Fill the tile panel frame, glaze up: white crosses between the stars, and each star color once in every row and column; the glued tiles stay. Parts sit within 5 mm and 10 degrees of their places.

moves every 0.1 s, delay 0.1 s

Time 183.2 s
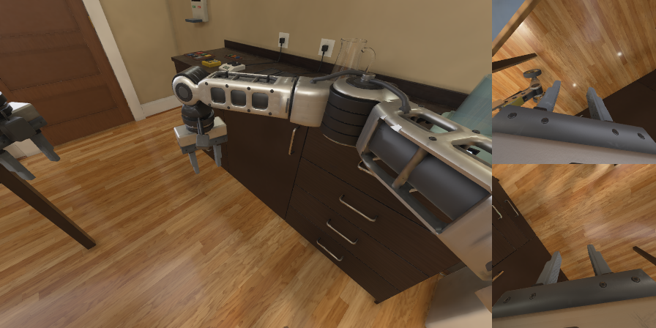C543 R478587345500600500412500453050e545530317 L390571329500600500515500599050e383527258

L500500499 B570504566
B571504567
B572504568
B573505569
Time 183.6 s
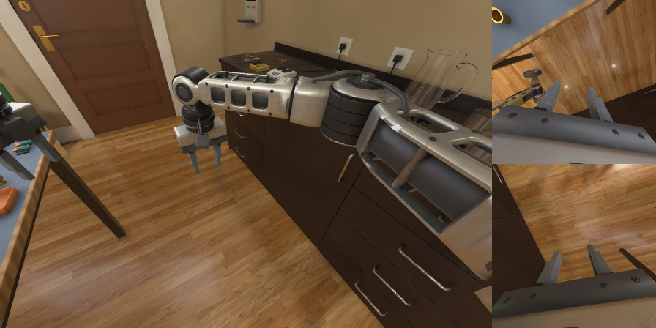C543 R478587345500600500412500453050e545530317 L390571329500600500515500599050e383527258

B574505570
B574505570
B574504569
B573504569
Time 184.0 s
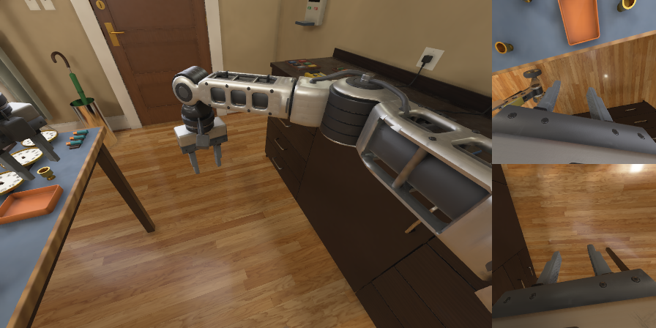C543 R478587345500600500412500453050e545530317 L390571329500600500515500599050e383527257

B573505569
B573505569
B572505568
B570504566
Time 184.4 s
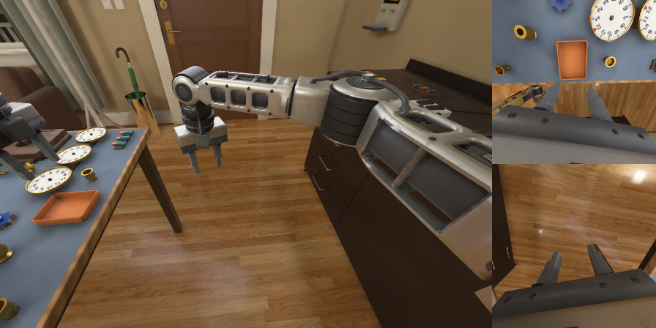C543 R478587345500600500412500453050e545530317 L390571329500600500515500599050e383527258

B568504564
B566504563
B565504561
B563503559
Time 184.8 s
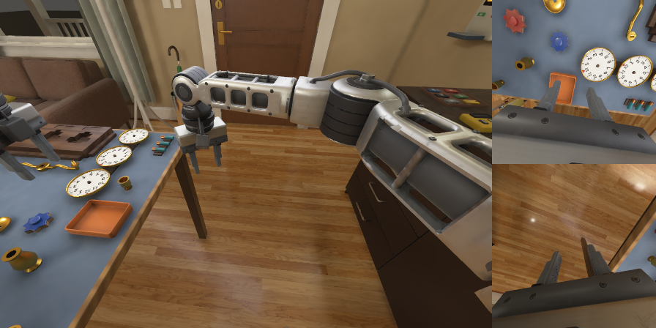C543 R478587345500600500412500453050e545530317 L390571329500600500515500599050e383527257

B560503557
L500500500 B557503554
B554502551
B551502548
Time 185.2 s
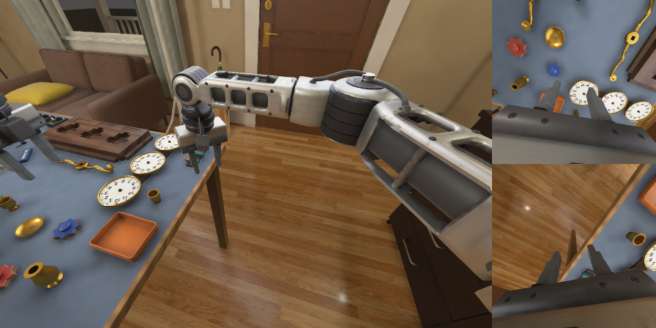C543 R478587345500600500412500453050e545530317 L390571329500600500515500599050e383527258

B548502545
L500500500 B545502542
B541501539
B537501535
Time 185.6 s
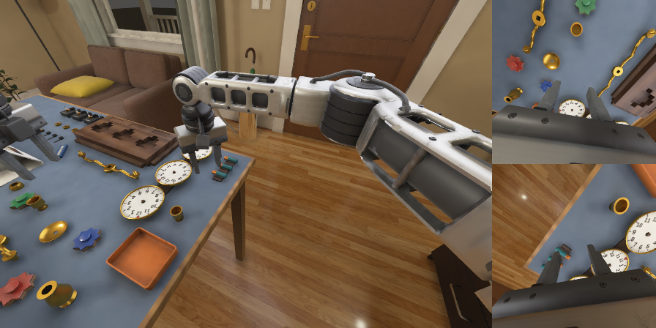C543 R478587345500600500412500453050e545530317 L390571329500600500515500599050e383527258

R501499500 B533501531
B529501527
B525501524
L501500500 B520500520
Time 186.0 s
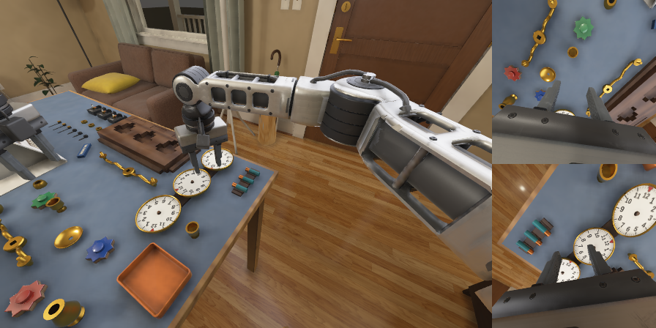C543 R478587345500600500412500453050e545530317 L390571329500600500515500599050e383527258

B516500515
L501499500 B512500511
R501500500 B508500507
hold
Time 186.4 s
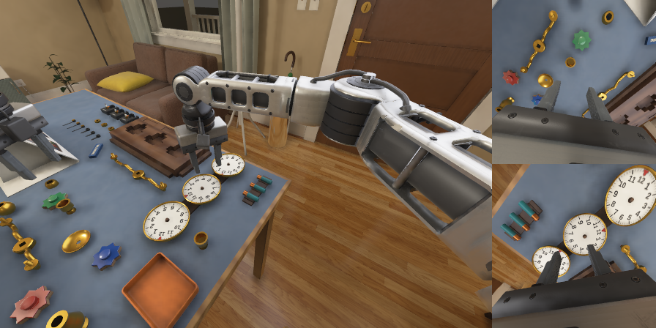C543 R478587345500600500412500453050e545530317 L390571329500600500515500599050e383527258

hold
R500500500 B497505494
B493509488
hold
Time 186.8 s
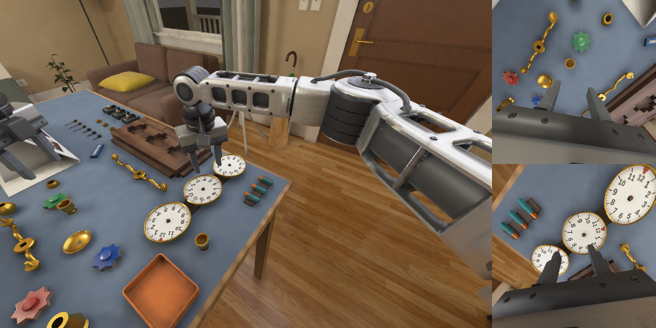C543 R478587345500600500412500453050e545530317 L390571329500600500515500599050e383527258

B496505493
hold
B498503497
hold
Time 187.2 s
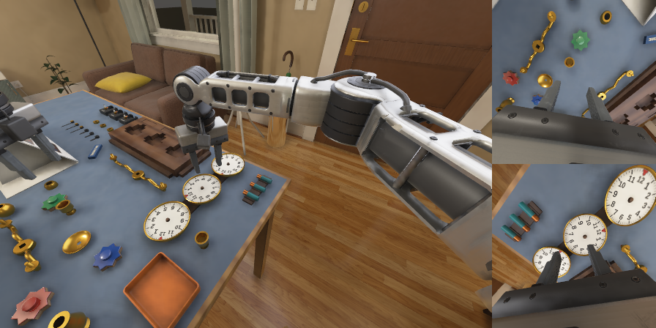C543 R478587346499600500412500453050e545530317 L390571329500600500515500599050e383527258

hold
B500501500
hold
hold
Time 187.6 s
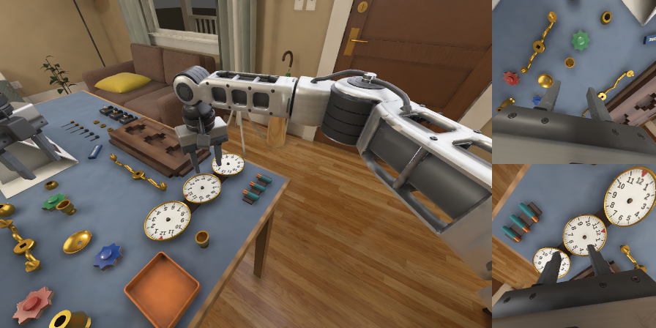C543 R478587346499600500412499453050e544530317 L390571329500600500515500599050e382527258

hold
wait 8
B497500499
B490500497
hold
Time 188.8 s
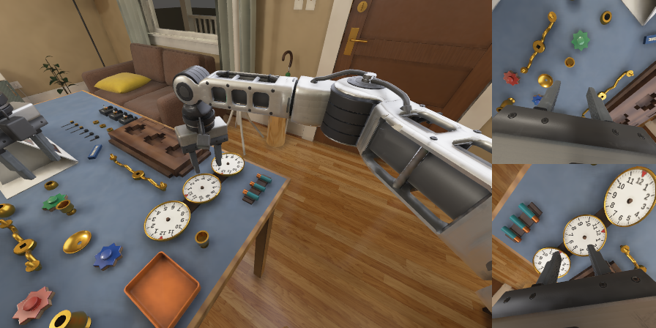C543 R478587346499600500412499453050e544530317 L390571329500600500515500599050e382527258

hold
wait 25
B499500500
B492500500
B484500500
